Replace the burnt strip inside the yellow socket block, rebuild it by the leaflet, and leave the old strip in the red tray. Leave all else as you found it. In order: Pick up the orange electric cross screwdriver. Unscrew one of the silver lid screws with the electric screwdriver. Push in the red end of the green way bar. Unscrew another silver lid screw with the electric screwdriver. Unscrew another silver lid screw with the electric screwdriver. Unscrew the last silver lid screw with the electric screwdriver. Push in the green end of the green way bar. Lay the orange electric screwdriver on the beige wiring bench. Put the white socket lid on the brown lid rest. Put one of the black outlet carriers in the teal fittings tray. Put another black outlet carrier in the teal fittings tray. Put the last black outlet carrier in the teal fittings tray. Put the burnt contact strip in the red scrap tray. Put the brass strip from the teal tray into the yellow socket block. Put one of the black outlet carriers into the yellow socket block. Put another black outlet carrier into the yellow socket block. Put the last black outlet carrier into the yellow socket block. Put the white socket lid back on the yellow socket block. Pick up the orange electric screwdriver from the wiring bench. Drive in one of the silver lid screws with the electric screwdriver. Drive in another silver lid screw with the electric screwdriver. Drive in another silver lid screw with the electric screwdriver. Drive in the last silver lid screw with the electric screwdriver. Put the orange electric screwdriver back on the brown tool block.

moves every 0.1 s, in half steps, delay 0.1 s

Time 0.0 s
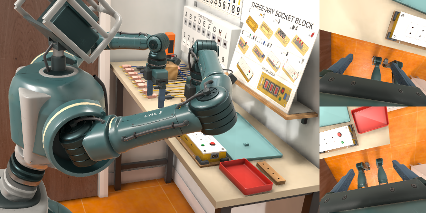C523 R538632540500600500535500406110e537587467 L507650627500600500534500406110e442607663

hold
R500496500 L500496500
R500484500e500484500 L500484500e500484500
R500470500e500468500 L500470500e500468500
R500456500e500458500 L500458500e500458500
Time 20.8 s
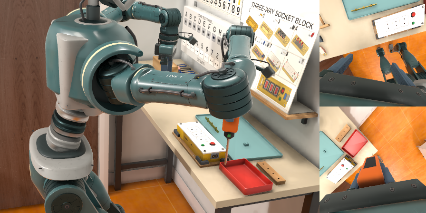C523 R557618526500600499482499402042e541572454 L516628628500600500482500402110e470579687

hold
R506498517500502500500 L510502490498502493462
R517500535500506500500 L523504478498504487500
R527502559500510500500 L540506463497506480500
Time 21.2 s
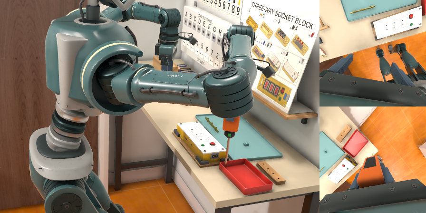C523 R558618528500600499480499402042e541572455 L517628626503600499481500402104e470579687

R536504575500512500500 L551508452494508472500
R539504587501514499500 L556508446492508468500
R541504591501516499500 L559506443492508468500
R542502592501514499500e534484587 L559506440491510466500
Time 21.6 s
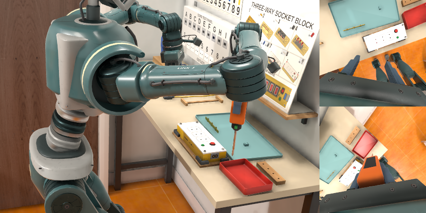C523 R566619544500600499471499404042e551569469 L528630615523597494476500403072e477580684

R544502591501514499500 L559506440492510465500
R539502587501514499500 L559506440491510466500e536514482
R535502577501514499500 L559506440489510465500e533520482
R529500560501510499500 L559506440489510465500e535524478
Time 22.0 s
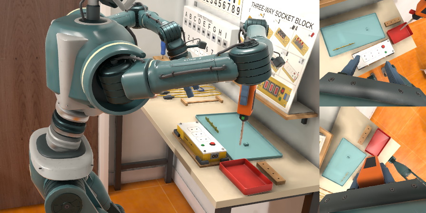C523 R575620564500600499461499408042e558567489 L541631602545588485468500405072e486583680

R520500540501506499500 L558504439488510466500
R509500520 L558502439488510466500
L556502440486510468500
L554504443488508469500
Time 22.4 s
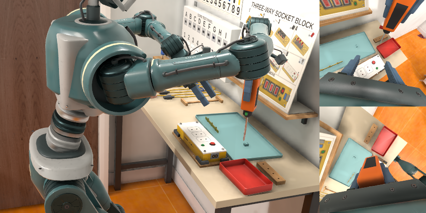C523 R579621571500600499457500410042e559567499 L554632589564572474462500408072e494590675

L548504449488508472500
L537502461491506478500
R500496500 L525500474492504485500
L512500487
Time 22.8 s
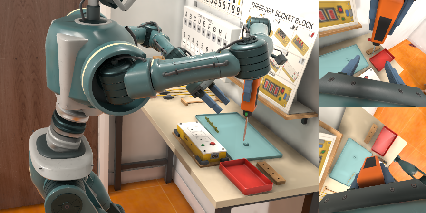C523 R579621571500600499457500410042e559567499 L562632579573559466457500410072e499599670

hold
hold
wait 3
R499498501
R500498503
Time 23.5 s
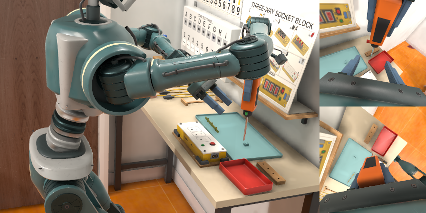C523 R579621571500600499457500410042e559567499 L564632578575556464457500410072e499601669

hold
hold
hold
L518498492501500499500e512492490
L541498483e525488479
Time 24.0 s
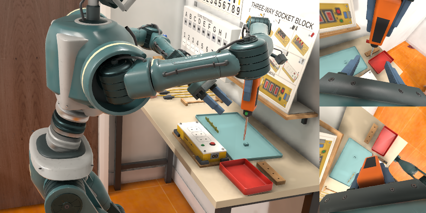C523 R579621571500600499457500410042e559567499 L564632578575556464457500410072e499601669

L560500474
L570500470
L557498469
L535498472
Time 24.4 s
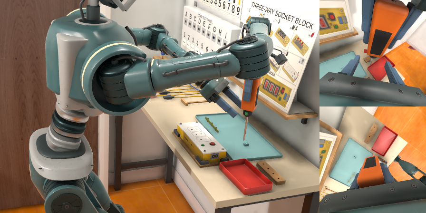C523 R579621571500600499457500410042e559567499 L574633574575556464457501410072e506599662

L511498474
L495500476
L492500482499502499500
L496500496
